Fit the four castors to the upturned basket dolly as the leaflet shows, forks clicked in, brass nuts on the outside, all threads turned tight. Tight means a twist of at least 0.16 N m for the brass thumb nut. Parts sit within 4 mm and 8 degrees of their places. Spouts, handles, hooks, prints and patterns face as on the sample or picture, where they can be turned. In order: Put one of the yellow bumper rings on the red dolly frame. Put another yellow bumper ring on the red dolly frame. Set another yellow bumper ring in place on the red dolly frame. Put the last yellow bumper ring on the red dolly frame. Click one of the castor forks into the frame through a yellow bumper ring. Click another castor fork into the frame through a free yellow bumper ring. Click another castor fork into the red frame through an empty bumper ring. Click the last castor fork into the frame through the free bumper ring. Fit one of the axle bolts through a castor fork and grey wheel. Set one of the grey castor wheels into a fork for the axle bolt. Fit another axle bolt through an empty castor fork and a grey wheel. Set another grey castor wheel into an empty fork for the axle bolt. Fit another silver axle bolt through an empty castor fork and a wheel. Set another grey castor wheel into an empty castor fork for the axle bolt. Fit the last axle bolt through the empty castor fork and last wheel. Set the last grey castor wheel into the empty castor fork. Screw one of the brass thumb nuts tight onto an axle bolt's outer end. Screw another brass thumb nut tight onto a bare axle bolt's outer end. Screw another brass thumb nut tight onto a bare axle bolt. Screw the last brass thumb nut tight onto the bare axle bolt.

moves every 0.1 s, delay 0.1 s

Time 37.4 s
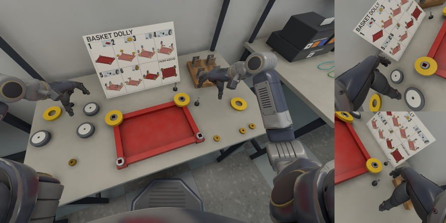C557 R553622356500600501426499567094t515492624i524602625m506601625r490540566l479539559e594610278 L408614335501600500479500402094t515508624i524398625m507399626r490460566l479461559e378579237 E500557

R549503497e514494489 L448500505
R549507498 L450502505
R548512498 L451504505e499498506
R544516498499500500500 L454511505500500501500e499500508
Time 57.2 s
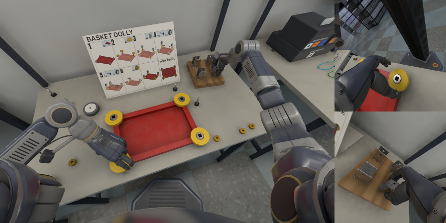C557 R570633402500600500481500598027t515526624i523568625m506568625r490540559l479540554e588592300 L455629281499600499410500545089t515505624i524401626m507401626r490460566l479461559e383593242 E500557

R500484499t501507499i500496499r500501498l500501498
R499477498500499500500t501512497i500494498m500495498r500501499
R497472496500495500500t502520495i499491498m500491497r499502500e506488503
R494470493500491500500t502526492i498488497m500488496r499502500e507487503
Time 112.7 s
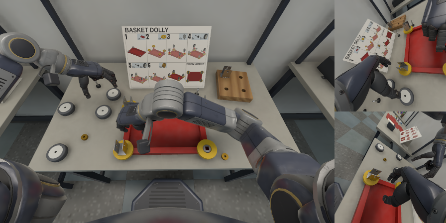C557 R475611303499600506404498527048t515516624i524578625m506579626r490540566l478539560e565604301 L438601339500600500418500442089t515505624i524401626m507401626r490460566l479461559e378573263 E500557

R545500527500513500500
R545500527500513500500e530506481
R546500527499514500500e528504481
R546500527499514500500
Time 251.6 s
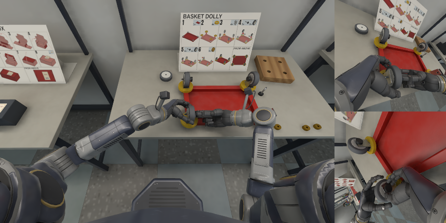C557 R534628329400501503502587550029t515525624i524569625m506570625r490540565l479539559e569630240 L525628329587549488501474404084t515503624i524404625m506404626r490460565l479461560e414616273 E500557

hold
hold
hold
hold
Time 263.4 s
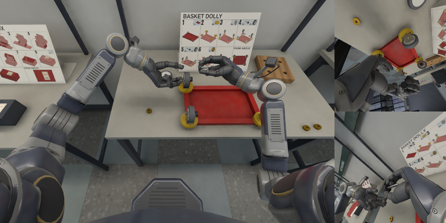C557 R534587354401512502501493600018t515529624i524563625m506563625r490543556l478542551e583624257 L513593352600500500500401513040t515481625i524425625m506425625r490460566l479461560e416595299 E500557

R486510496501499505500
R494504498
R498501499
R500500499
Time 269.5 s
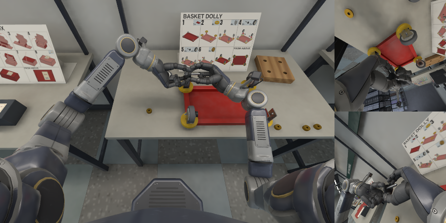C557 R527593352400501500500491600035t515522625i524571625m507572625r490540566l478540559e576627254 L521593352600500502500401513018t515470624i524437626m506437626r490458556l478459551e420594302 E500557

R530499494501500499500
R530499488502499496500 L499499499501500500500
R522498478503498492500 L497498498502501501500
R512497468504498489500t500496500i500504500m500504500 L493497498504502501500
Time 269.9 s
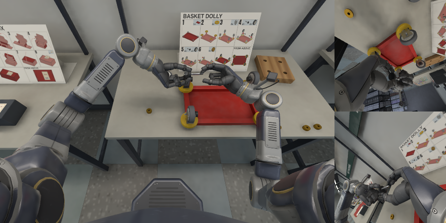C557 R539593350400503500499490599035t515522625i524571625m507572625r490540566l479539560e579627253 L521593352600500502500401512018t515470624i524437626m506437626r490458556l478459551e420594301 E500557

R503497458505497486500t500488500i500512500m500512500 L486495497507504502500
R496497452506496484500t500480500i500520500m500520500 L480493496510506504500
R493497450507496483500t500476500i500523500m500523500e483505482 L476491496513507505500e485490497
R492497450507496483500e482505485 L473490496514508505500e482490496
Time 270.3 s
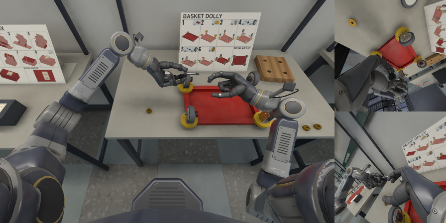C557 R542593333403523497493483598056t515511625i524583626m507583625r490540566l479539560e575629246 L515592351600504496504400502018t515470624i524437626m506437626r490458556l478459551e417593301 E500557

R491497456506496483500e485504491 L471490495515509505500
R488497465506496482500e493501496 L471490495515509506500
R483497483507496482500e509498502 L472491495515509506500
R477498502507496483500e527494509 L473492495516509506500
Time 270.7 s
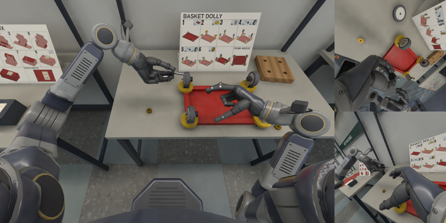C557 R539593315412548496484477596090t515494625i524599626m507599625r490540566l479539560e568630241 L503588349598514486511403479018t515470624i524437626m506437626r490458556l478459551e409589298 E500557

R472498519506496483500e544487522 L472493495516509506500t500484495i498508497r500499500l500499500
R468498531506496483500 L472495495515509506500
R466497536507496483500 L472497495515509505500
R465497537507497484500 L471498494515509505500
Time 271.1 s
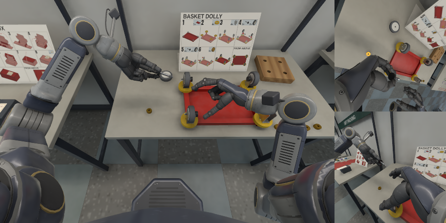C557 R528593322428569497471474592090t515494625i524599626m507599625r490540566l479539560e584625251 L490586347593527477515412455018t515470624i523437625m506437626r490457556l478458551e402587294 E500557

R465497537507498484500 L471498493515509506500
R465497537507498484500 L471498494515509506500
R466499538508497484500 L471498494515509505500e487500484
R469502538508497483500 L472498493515509505500e486500482
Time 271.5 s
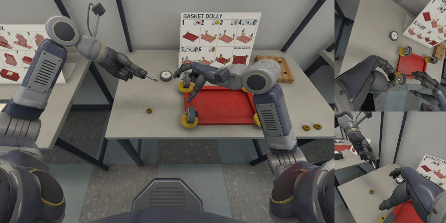C557 R514593338448585501460474588090t515494625i524599626m507599625r490540566l479539560e594610277 L477586345587541473514426434018t515470624i523437625m506437626r490457556l478458551e396588288 E500557

R475508538507498483500 L472499493515509506500
R482515539507498484500 L472500494516509506500
R489521540507497484500e487479525 L474503494516509506500
R493525540507497483500e487480522 L475506494515509506500
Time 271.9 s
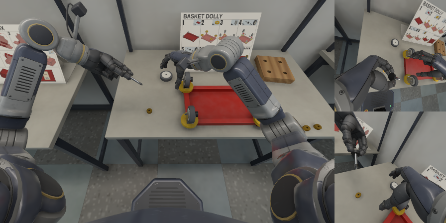C557 R504597355471595509449477583090t515494625i524599626m507599625r490540566l479539560e589597296 L465586342579554473510444417018t515470624i523437625m506437626r490457556l478458551e391589279 E500557

R495527540507497483500 L476509494515509505500
R495528540507497483500 L476512494515509505500
R495528540507497483500 L476514493516508506500
R496529540507497483500 L477514493516508506500
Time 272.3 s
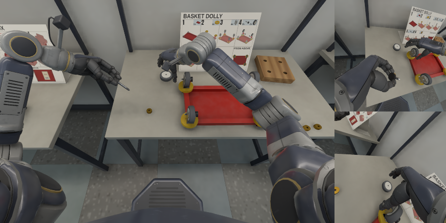C557 R501608373495598517440484578090t515494625i524599626m507599625r490540566l479539560e582589305 L453590340571566476501465406018t515470624i523437625m506437626r490457556l478458551e390594270 E500557

R496529540507497483500 L477514494515509506500e502514476
R496529540507497483500 L478514494515509506500e503513477
R496530538507497484500 L480513494514508506500
R497530534507498486500 L483511495511507505500
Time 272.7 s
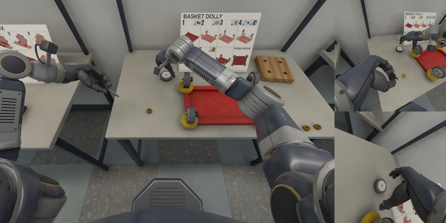C557 R500621391520594527433493574090t515494625i524599626m507599625r490540566l479539560e569584311 L442598338562577485491488401018t514470624i523437625m506437626r490457556l478458551e391601258 E500557

R499528526505498489500 L488507496508505503500
R500524518504499492500 L494503497505503502500
R501518510503499495500 L498501498
R501512503
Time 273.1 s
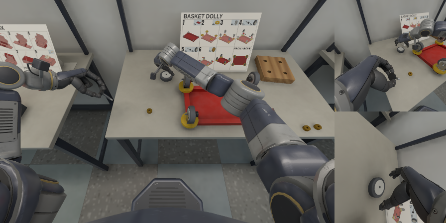C557 R499632404535587534430500571090t515494625i524599626m507599625r490540566l479539560e556582314 L437601337557582490484500401018t514470624i523437625m506437626r490457556l478458551e393605253 E500557

hold
hold
hold
hold
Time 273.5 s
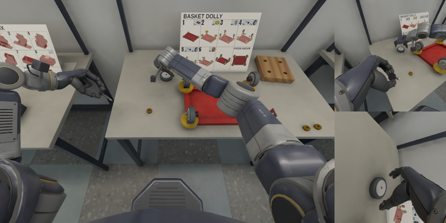C557 R499635405536586536429500571090t515494625i524599626m507599625r490540566l479539560e554583313 L436602337557582490483500401018t514470624i523437625m506437626r490457556l478458551e393606253 E500557

hold
R502500498 L502499499
hold
L502499499
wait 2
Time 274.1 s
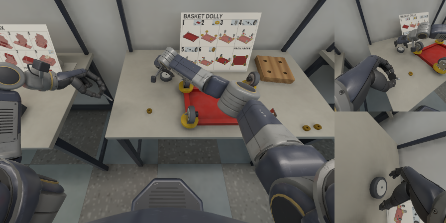C557 R499635405536586536429500571090t515494625i524599626m507599625r490540566l479539560e555583313 L437602337557582490483500401018t514470624i523437625m506437626r490457556l478458551e393605253 E500557

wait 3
R501504499
R501510499e496500500
R501516499
R502518500500501501500
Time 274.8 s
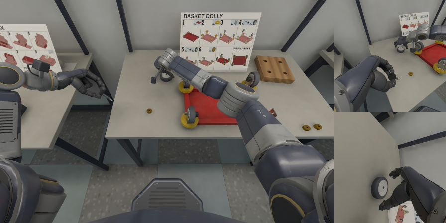C557 R499637405536586536430500571090t515494625i524599626m507599625r490540566l479539560e554584313 L437602337557582490483500401018t514470624i523437625m506437626r490457556l478458551e393605253 E500557

R501516500
R501511499
R501506498
hold
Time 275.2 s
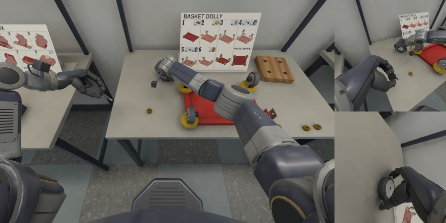C557 R499644405536587535430500572090t515494625i524599626m507599625r490540566l479539560e552586312 L437602337557582490483500401018t514470624i523437625m506437626r490457556l478458551e393606253 E500557

Ri500501500
Rt500503500i500496500m500496500
Rt500504500i500495500m500495500
hold
Rt500503500i500495500m500495500
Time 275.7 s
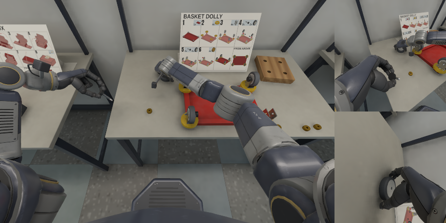C557 R499645405535587535430499571083t515497625i523596625m507595625r490540566l479539560e552586312 L437602337557582490483500401018t514470624i523437625m506437626r490457556l478458551e393606253 E500557

Rt500503500i500495500m500495500
Rt500503500i500495500m500495500
Rt500503500i500494500m500495500
Rt500503499i500494500m500495500
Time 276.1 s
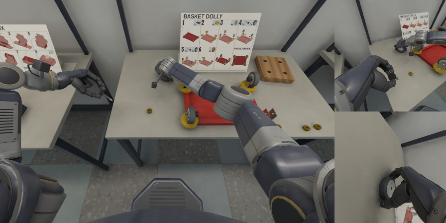C557 R499645405535587535430499571075t515501625i523591625m507590625r490540566l479539560e552586312 L437602337557582490483500401018t514470624i523437625m506437626r490457556l478458551e393606253 E500557

Ri501494500m500495500
Rt500498500i501494500m500501500 Lt502485496m500509496
Ri501494500
Rt499504501i500499501m500499500
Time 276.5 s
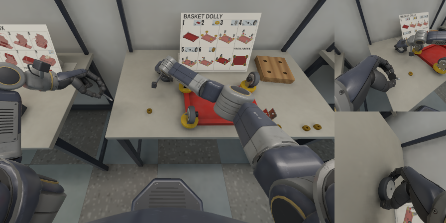C557 R499645405535587535430499572072t515500624i523587625m507588626r490540566l479539560e552586312 L437602337557582490483500401018t515471624i523437625m506437626r490457556l478458551e393606253 E500557

Rt500512500i500498500m500495499r500500499l500500499
Rt501518500i500495500m500493499r500500497l500500497
Rt501518500i500492500m500493499l501500497
Rm499492499r500500497
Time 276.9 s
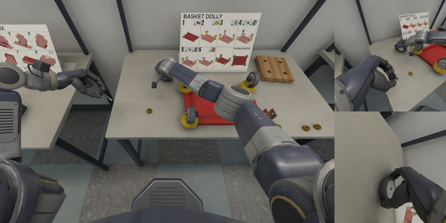C557 R499645405535587535430499571069t515503624i523587625m507587625r490540564l479539558e552586312 L437602337557582490483500401018t515471625i523437625m506438625r490457556l478458551e393606253 E500557

Rr500500497l501501497 L501499499
hold
Rr500500497
Rr500500497l500500498 L502499499
R501497499 L507498499499499499500
R501492499r500501497l500500498 L514497499498498498500t500484495i499507498
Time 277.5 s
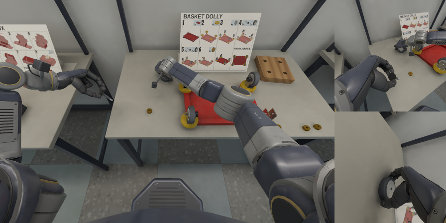C557 R499645405535587535430499571068t516503625i523587625m506587625r490540559l479540554e552586312 L437602337557582490484500401018t515471625i523437625m506438625r490457556l478458551e393606253 E500557

R502483499499500501500 L525496498495497497500
R505474497499500502500 L535494497492495495500
R510465494498502505500i499492500r499501499l500501499 L545492496489494494500e500495519
R514459491497504508500 L551491496488493493500t501483495i499508498e500493523
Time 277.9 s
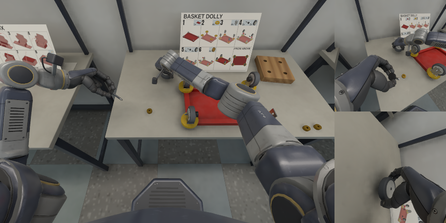C557 R501637404534588534430499572068t516503625i524587625m506587625r490541557l479540552e555585313 L449600336563577486489491401018t515471624i523437625m506437625r490457556l478458551e394606256 E500557

R519454488495504511500e531490500 L553491496488492493500e504494527
R523453486494505513500r500501499l500501499e534490498 L553492496488492492500t501481494i499509497m500510496e508495530
R526452485494506514500e532491496 L553493496488492492500t501479494i498510497e511494532
R526453484493506515500e529493494 L553494496487492493500t501478493m500511496e513494533
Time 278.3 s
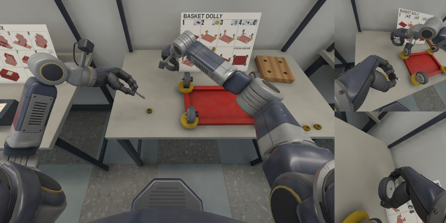C557 R508617399520595526436493577068t516503625i523587625m506587625r490542556l478541551e569581313 L472596335572567481499474404018t515471624i524438625m506437625r490457556l478458551e395603268 E500557

R529458482493506515500e529497491 L553496496487492493500e517496533
R533468480493506515500e531503487 L553498496488492492500i499511496m500511495e521498531
R539480476493506515500e533511481 L553499496488492492500e524499530
R543489473493506515500e534517474 L553500496487492492500t501485495i499507497m500509496e527499529
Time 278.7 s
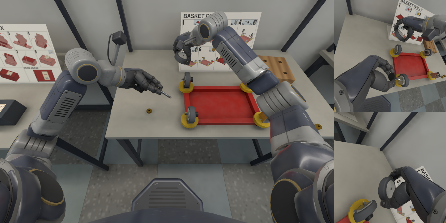C557 R521602391500599515446487583068t516503625i523587625m506587625r490542556l478541551e583580308 L496594333581554478506456411018t514470624i524438625m506437626r490457556l478458551e402601281 E500557

R546496471493506515500e533521469 L553501496487492492500m500508497e530499527
R547499470494506514500 L553501495488492493500t501483495i498507498m500509497e532499525
R547500469494505514500 L552501495488492493500t501484496m500508497e534500523
R547500469493505515500 L552501496488492492500t502483495m500509496e536500520
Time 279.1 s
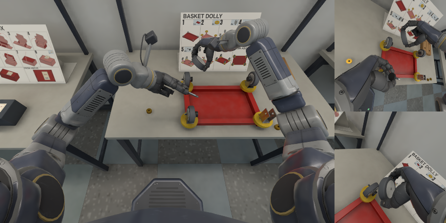C557 R540600378480598508457484589068t516503625i523587625m506587625r490542556l478541551e597589295 L519594332589541479510439421018t514471624i524437625m506437626r490457556l478458551e415601294 E500557

R547501469493506515500 L551504496487492492500t502481494i499509497m500510495e536502515
R547501469493506515500 L549509496487492493500t502483495i499508497m500509496e536505510
R547501469493506515500t500516500m501493500r500501500 L547516495488492493500t502481494i499509497m500510496e534509503
R546500469493505514500 L545521496488492492500t502479493i498510497e531512498
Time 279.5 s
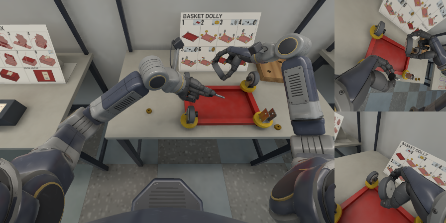C557 R559600365459591501468484593068t516503625i523587625m506587625r490542556l478541551e605599278 L542597331595527483510424436018t515471624i524438625m506437625r490457556l478458551e430601301 E500557

R546500469493505514500 L544527496488492492500t502478493m500511496e530513495
R546501470493506515500 L543530496488492492500e529513493
R546501470494506515500 L542530496488492492500
R546502469494505514500 L542530496487492493500
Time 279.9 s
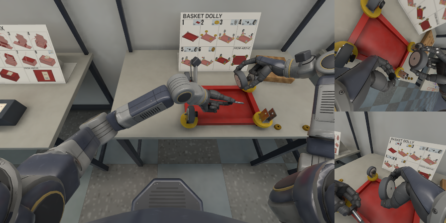C557 R579601352439579497480488597068t515503625i523587625m507587626r490543556l478541551e607605265 L562608330599513491507412452018t515470624i524437625m507437626r490457556l478458551e444607299 E500557

R545504469493505514500 L541531496488492493500
R544507470493505514500 L539530497489492493500e529503493
R542511470494505514500 L533527498491494495500
R540515472494505513500 L525523499494496496500
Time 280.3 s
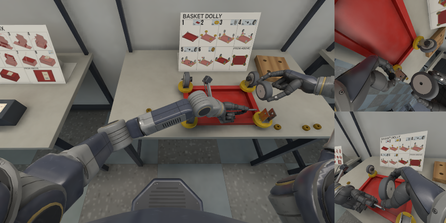C557 R599603339423564496490494599068t515503625i523587625m507587626r490543556l478541551e607607256 L581621329600503500503405469018t515470624i524437625m507437626r490457556l478458551e457610296 E500557

R533518476495504511500 L515516500496497497500
R524517482496503508500 L506509500
R513512489497502505500 L501503500t502482494i498509497m499510496
R506507494499501502500 Lt502485496i498508498m499509497
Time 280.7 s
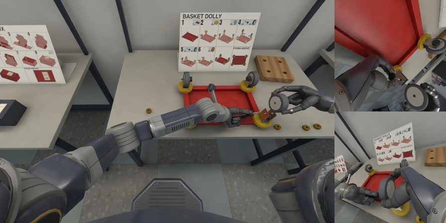C557 R612610330414551497496499600068t515503624i523587625m507587626r490543556l478541551e607608252 L587628329600500503500403474018t515470624i524437625m507437626r490457556l478458551e463610294 E500557

R502503497t502516500m500492499 L498499500
Re503498498
hold
hold
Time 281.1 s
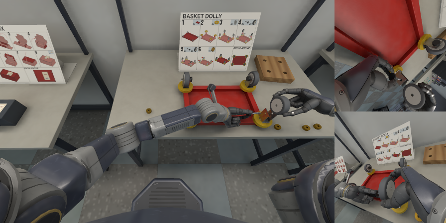C557 R613611329413550497497500600068t515503625i523587625m507587626r490543556l478541551e608607251 L587628329600500503501403474018t516471625i523437625m506438626r490457556l478458551e463610294 E500557

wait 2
R498499500 L498499499
R496499500 L497499499t500484495i499508497
hold
R498498499
